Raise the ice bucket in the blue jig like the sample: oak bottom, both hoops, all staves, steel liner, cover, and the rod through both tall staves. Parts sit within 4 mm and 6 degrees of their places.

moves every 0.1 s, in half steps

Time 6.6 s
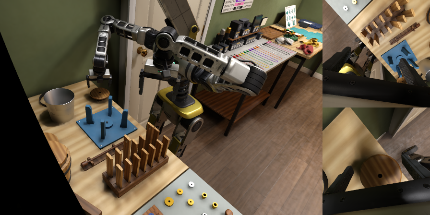C538 R434702534490594533595500530110e439625584 L514622416500600500401500512110e582585400

R502542499
R499536498
R502524493
R504512488
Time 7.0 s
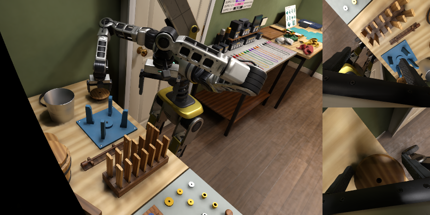C538 R434710533490594532595500530110e438628581 L514622416500600500401500512110e582585400

R504504486
R504500486
R503500490
hold
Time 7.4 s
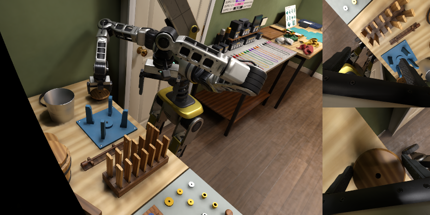C538 R435710531490594532595500530110e437628578 L514622416500600500401500512110e582585400

hold
R500500500500500500495
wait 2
R500500500500500500505
R500496500
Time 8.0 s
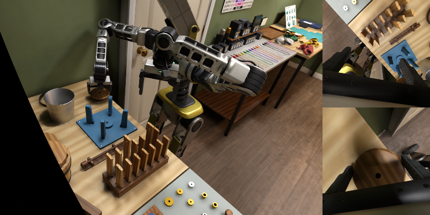C538 R435711531490594532595500530109e437628578 L514622416500600500401500512110e582585400

R500474500500500500505
R499448498
R502426493500498500500
R506416481500496500500e499468498 Le498500501
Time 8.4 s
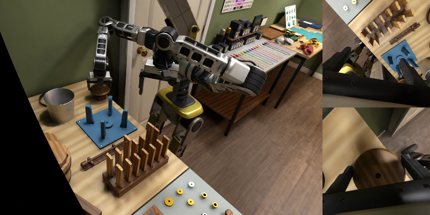C538 R435701530489594532595500531109e438625580 L514622416500600500401500512110e582585400

R512416460502492499500
R519426438502486499500
R523446420500482500500
R526462411500480500500
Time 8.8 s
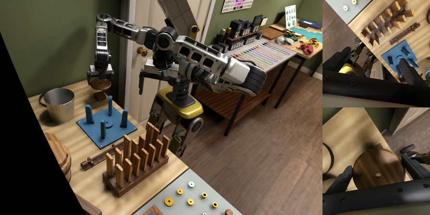C538 R439685518486594531592500540109e435619570 L514622416500600500401500512110e582585400

R526474404500480500500
R528478402500480500500e489480394
R530482403500480500500e497478398
R528480404498478501500e504486401
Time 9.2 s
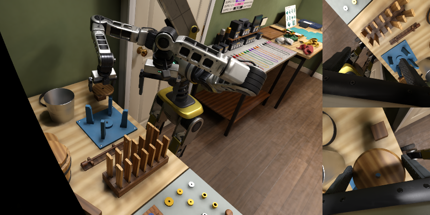C538 R446680497482594530585500553109e433615548 L514622416500600500401500512110e582586400

R528482404498478501500e510492406
R529484406499478498500e517490408
R526492411499480498500e520494417
R521504425498484501500e520504430
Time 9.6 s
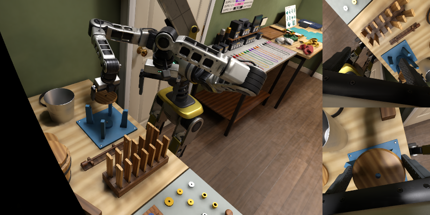C538 R452677477478594526575499566109e436613528 L514622416500600500401500512110e582586400

R514524453498490501500
R507534477498494501500
R502526493
hold
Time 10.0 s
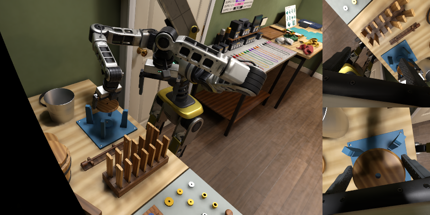C538 R454682470476594524572500570109e438616521 L514622416500600500401500512110e582586400

hold
hold
R498520501
R498542501
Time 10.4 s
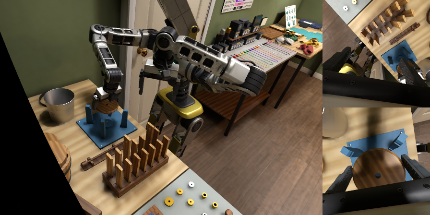C538 R454685470476594524572500570109e438617521 L514622416500600500401500512110e582586400

R501560502
R500566500
R500568500
R500564500
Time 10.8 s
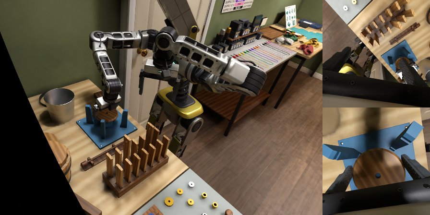C538 R454699471476594524572500570109e438624520 L514622416500600500401500512110e582586400

R500552500
R500540500
R500532500
R502526499
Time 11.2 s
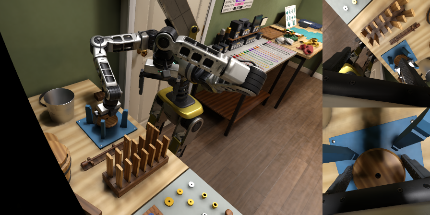C538 R454707471476594524572500570109e439630518 L514622416500600500401500512110e582586400

R502524499
R500520500
R500514500
hold
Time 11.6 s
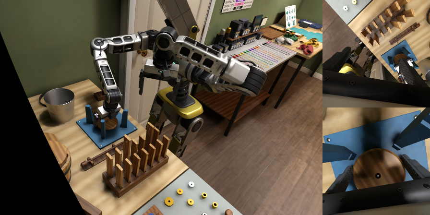C538 R454712470476594524572500570109e440632518 L514622416500600500401500512110e582586400

hold
hold
R499502503500500500510
hold
R499494503
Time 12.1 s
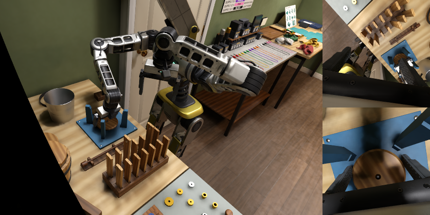C538 R454712471476594524572500570110e440632518 L514622416500600500401500512110e582586400

R497482503
R497466503
R497448503
R483446512497498499460
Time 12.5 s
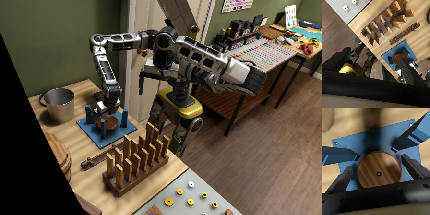C538 R454705471476594524572500570110e438628520 L514622416500600500401500512110e582586400

R455462535495494498460
R431480553492490494460
R420492563489488493460
R415498565490488495470
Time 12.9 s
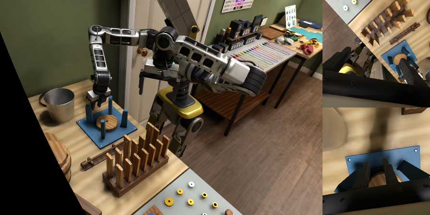C538 R438699483479596516566502575028e433624537 L514622416500600500401500512110e582586400

R415502565490488495500
R415500565489488493500e501494601
R415500567491488492500e507494595
R417500566492488494500e511498583 Le500496500
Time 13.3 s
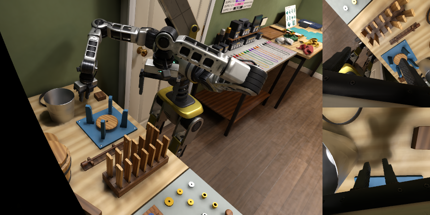C538 R420699496483598507559505580028e432623559 L514622416500600500401500512110e582585400

R417502566491488492500e516504577
R416500565489486493500e518502564
R416500565489486493500
R416500565491488492500
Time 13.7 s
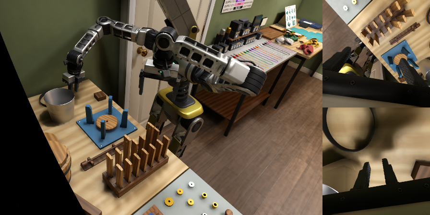C538 R401699510488599498552508585028e435624573 L514622416500600500401500512110e582586400

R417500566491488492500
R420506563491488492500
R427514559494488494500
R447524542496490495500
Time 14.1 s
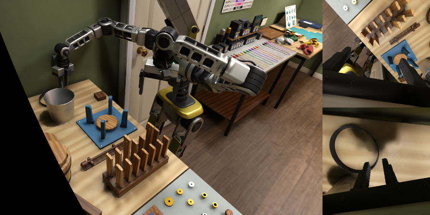C538 R385701523495599491545510589028e437626577 L514622416500600500401500512110e582586400

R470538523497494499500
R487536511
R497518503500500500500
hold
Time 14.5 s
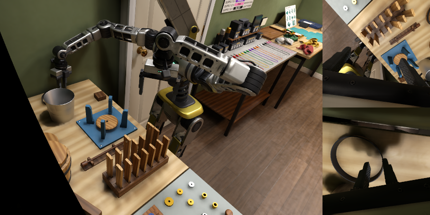C538 R382707525496599490544511589028e436629575 L514622416500600500401500512110e582586400

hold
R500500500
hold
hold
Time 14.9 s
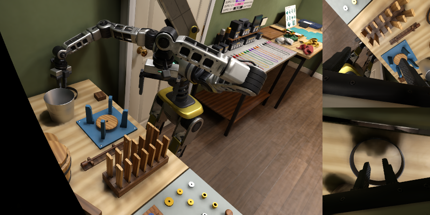C538 R382707525495599490544511589028e436629575 L514622416500600500401500512110e582586400

hold
hold
R514498493504474499500
R528496484509448497500
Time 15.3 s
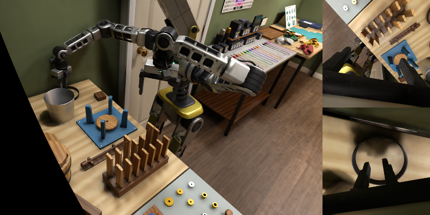C538 R384707524497600492532509594028e436629575 L514622416500600500401500512110e582586400

R538492476512428498500
R544490474515416499500e493486486
R547490476515410501500
R546490474516410503500
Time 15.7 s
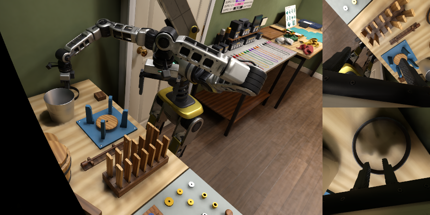C538 R394705519499600502470498596028e435627573 L514622416500600500401500512110e582586400

R543496471515416506500
R535500467512426504500
R522510465508452504500
R508518468503478503500
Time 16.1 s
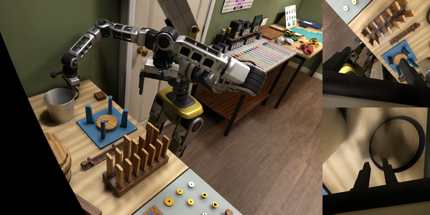C538 R400706512493599508432489572028e434626569 L514622416500600500401500512110e582586400

R502516480
hold
hold
R500500500
R500504500
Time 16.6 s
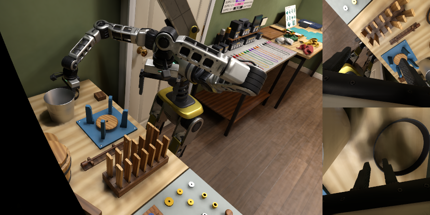C538 R400707510492599507431489572028e434627567 L514622416500600500401500512110e582586400

R500520500
R500538500
R500544500
R500538500
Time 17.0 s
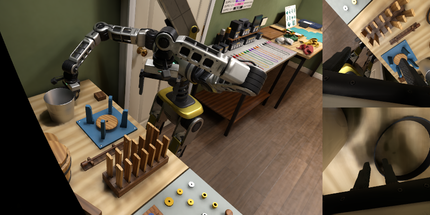C538 R400714510492599508431489572028e433630565 L514622416500600500401500512110e582586400

R500520500
R500506500
hold
R500500500500500500472
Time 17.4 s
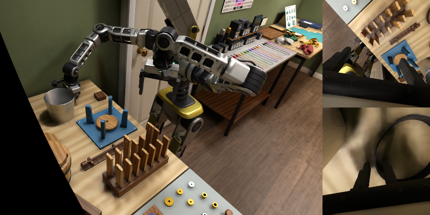C538 R400716510492599507431489572028e433631565 L514622416500600500401500512110e582586400

hold
hold
hold
R500496500
R503474501
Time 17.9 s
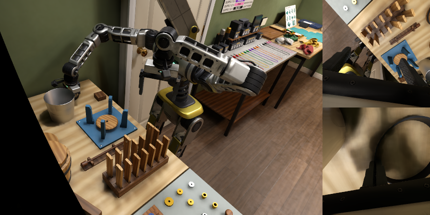C538 R400716510492599508431489572003e433631565 L514622416500600500401500512110e582586400

R503446503500500500500
R506422506e504464524
R509408508e507460525
R514400504e509458526
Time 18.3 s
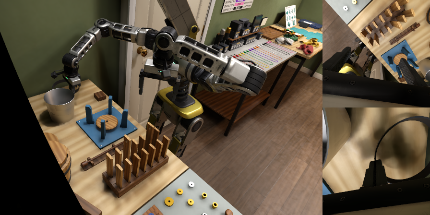C538 R401704511492599507431490572003e434625570 L514622416500600500401500512110e582585400

R524400496502498499500
R540410480
R555424464500496500500
R569450449500494500500
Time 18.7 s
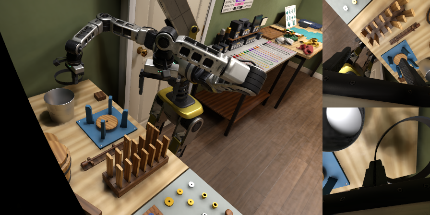C538 R410682508492599507430490570003e435618572 L514622416500600500401500512110e582585400

R576472438502494499500
R579488433502494499500
R580494430500494500500e489488443
R582498430500494500500e491486436 L500500500
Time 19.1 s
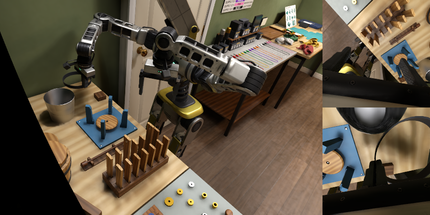C538 R427678494492599507427489567003e433615562 L514622416500600500401500512110e582585400

R582498430500494500500e494486426
R580498430500494500500
R578496431500494500500
R580498432500494500500
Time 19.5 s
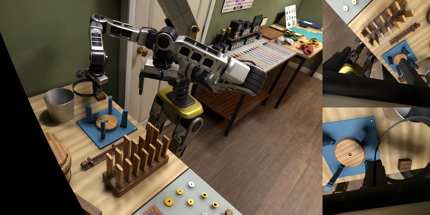C538 R444678480492599507424489564003e433613545 L514622416500600500401500512110e582585400

R580498430500494500500
R580496430500494500500
R580496430497494499500e524490416
R575498436498494501500
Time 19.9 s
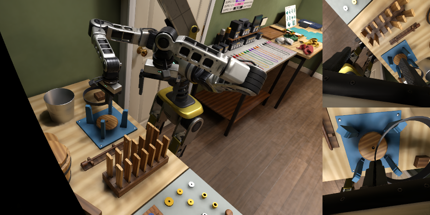C538 R462677465492599506421490561003e437612526 L514623416500600500401500512110e582585400

R565500444500494500500
R546512461
R526524478500498500500
R511518490
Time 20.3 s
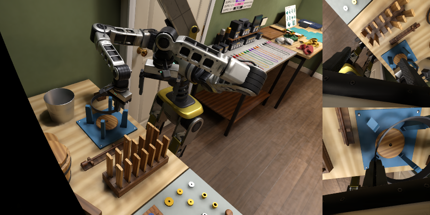C538 R473680456492599506419490558003e442613515 L514622416500600500401500512110e582585400

hold
R500500500
hold
hold
hold
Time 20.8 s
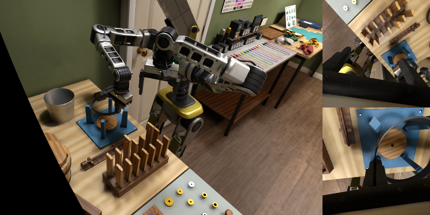C538 R473681456492599506419490558003e442614514 L514622416500600500401500512110e582585400

R498522501
R496548501503500501500
R499568503
R500572500501498502500
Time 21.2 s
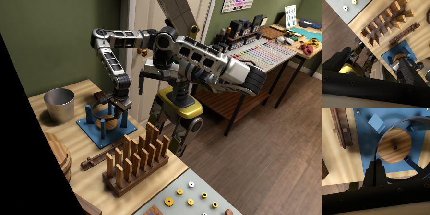C538 R473692456492599507419489558003e442619513 L514622416500600500401500512110e582585400

R500568500
R500560500
R500546500
R500532500
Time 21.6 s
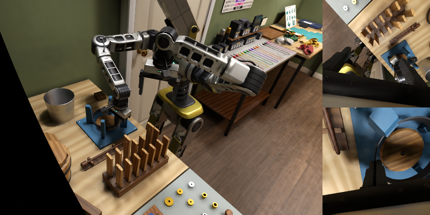C538 R473704456491599507419489557003e443626511 L514622416500600500401500512110e582585400

R500526500
R501524502
R500514500
hold
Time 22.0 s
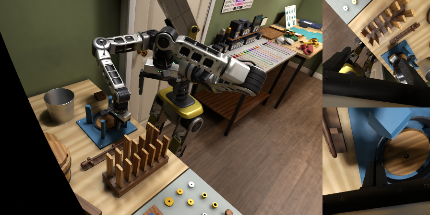C538 R473708456491599507419489558003e443629511 L514622416500600500401500512110e582585400

hold
R500500500500500500513
hold
hold
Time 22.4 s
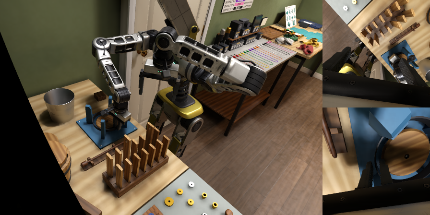C538 R473708456491599507419489558016e443629511 L514622416500600500401500512110e582585400

hold
R501496502
R498478501
R494460500500500500512
R478448503
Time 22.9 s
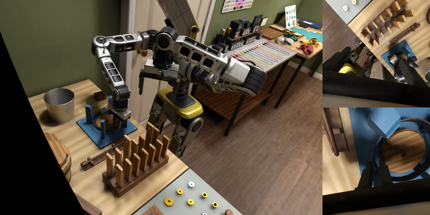C538 R472703456491599507419489558024e443626511 L514622416500600500401500512110e582585400

R461446509
R452450514
R455458517
R463466515
